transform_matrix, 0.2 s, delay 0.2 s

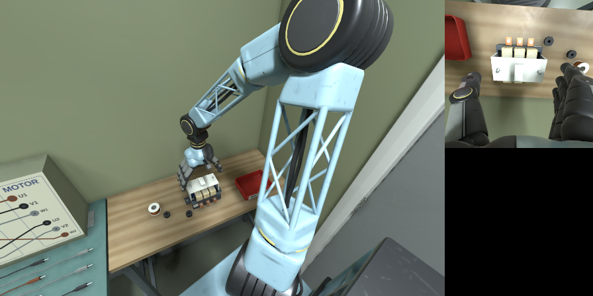R 508 -98 1002, 0 1 -100, 19 98 1, 152, tips 0 -91 177, 30 91 178, 0 90 178, -30 91 179. Camera 8 153 1647, 61 -44 -66, -59 -81 0
matrix: -0.982 0.191 0.003 0.508 0.191 0.981 0.006 -0.098 -0.002 0.006 -1.000 1.002; gripper: 0.152; thumb: 0.000 -0.091 0.177; index: 0.030 0.091 0.178; middle: 0.000 0.090 0.178; ring: -0.030 0.091 0.179

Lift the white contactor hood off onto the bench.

matrix: -0.982 0.191 0.003 0.509 0.191 0.982 0.006 -0.098 -0.002 0.006 -1.000 0.976; thumb: 0.000 -0.093 0.176; middle: 0.000 0.090 0.179; ring: -0.030 0.091 0.178
